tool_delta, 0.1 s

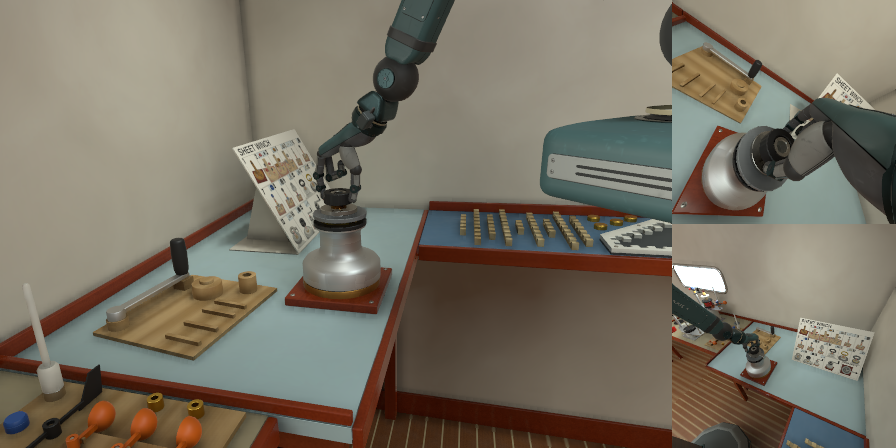R -4 206 848, -1 100 -1, -82 0 57, 32, tips 15 15 124, 16 80 126, 6 45 62. Base. Camera 408, -1 30 95, 100 4 0

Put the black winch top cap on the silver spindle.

R499499501497518524485t501511499i501488499m500500500 B500500500
